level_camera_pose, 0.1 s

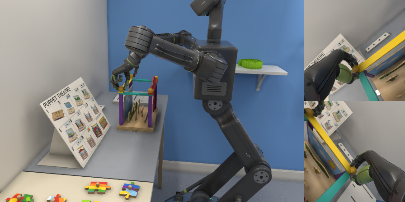R -114 385 1592, 0 100 0, -96 0 -28, 18, tips 15 30 124, 24 62 124, 6 64 125, -10 41 57, -21 41 52. L -144 384 1324, 0 100 1, 98 0 -20, 18, tips 16 -31 124, 24 -64 125, 6 -64 125, -10 -41 57, -21 -40 52. Base. Camera 1413, 1 32 95, 100 -2 0
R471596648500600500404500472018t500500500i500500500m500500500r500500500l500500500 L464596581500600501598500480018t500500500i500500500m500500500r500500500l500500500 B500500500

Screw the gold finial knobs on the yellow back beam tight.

R471596648500600500400500509003t502514496i499495498m500493497r500501499l500501499 L464596581500600501584500446004t500485495i499507498m500507498
